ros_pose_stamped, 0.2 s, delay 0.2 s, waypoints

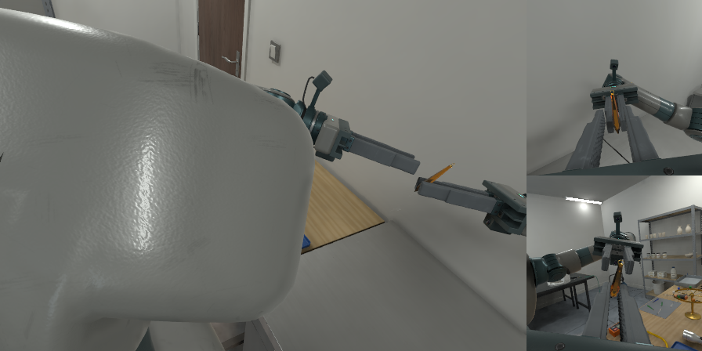R 586 160 403, -72 69 3, 66 70 -27, 13. L 563 196 440, 68 -71 -16, -67 -70 27, 30. Base. Camera 79 -75 726, 45 68 -58, 87 -49 10
right_pose: {position: {x: 0.5862, y: 0.1598, z: 0.4034}, orientation: {x: -0.344, y: -0.606, z: -0.175, w: 0.696}}
right_gripper: {position: 0.0130}
left_pose: {position: {x: 0.5627, y: 0.1964, z: 0.4397}, orientation: {x: 0.733, y: -0.200, z: 0.558, w: 0.333}}
left_gripper: {position: 0.0298}
base: {forward: 0.0000, left: 0.0000, turn_left: 0.000}

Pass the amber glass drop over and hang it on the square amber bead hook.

right_pose: {position: {x: 0.5869, y: 0.1577, z: 0.4033}, orientation: {x: -0.343, y: -0.607, z: -0.175, w: 0.696}}
right_gripper: {position: 0.0115}
left_pose: {position: {x: 0.5635, y: 0.1949, z: 0.4395}, orientation: {x: 0.734, y: -0.202, z: 0.557, w: 0.331}}
base: {forward: -0.0086, left: 0.0229, turn_left: 0.018}
